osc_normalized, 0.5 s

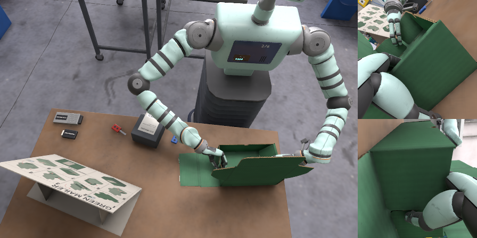R 488 -105 35, 64 30 -71, -7 94 34, 0, tips 13 33 104, 17 43 104, 3 47 104. L 461 128 26, 1 -19 -98, -7 98 -19, 62, tips 13 -2 104, 18 -77 105, 4 -77 105. Base. Camera 849 -314 1023, -52 2 -86, -3 100 4

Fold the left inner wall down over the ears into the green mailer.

[0.000, 0.000, 0.000, -0.002, -0.005, 0.003, 1.00, 0.000, 0.000, 0.000, 0.000, 0.000, 0.000, 0.000, 0.000, 0.000, -0.003, 0.002, -0.006, 0.016, 0.001, 0.000, -0.50, 0.000, -0.013, 0.000, 0.000, 0.000, 0.000, 0.000, 0.000, 0.000, 0.000, 0.000, 0.000]
